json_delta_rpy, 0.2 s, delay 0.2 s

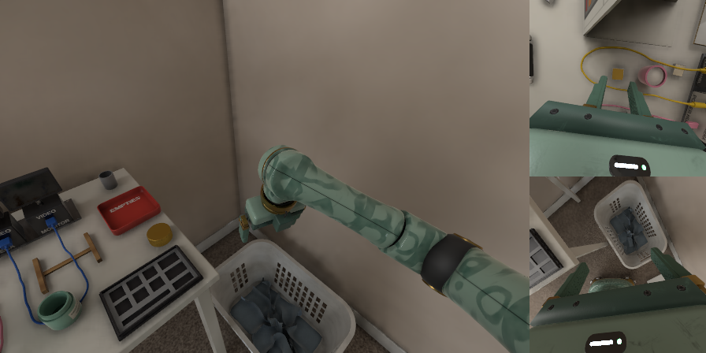R 545 -122 94, 27 6 -96, 18 -98 0, 110. L 445 562 67, -15 31 -94, 91 42 0, 38. Base. Camera 184 -21 542, 76 -19 -62, -25 -97 0

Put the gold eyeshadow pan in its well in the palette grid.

{"left": {"position": {"x": 0.0, "y": 3.0, "z": -5.0}, "rotation": {"roll": -0.1, "pitch": -0.1, "yaw": 0.6}}}
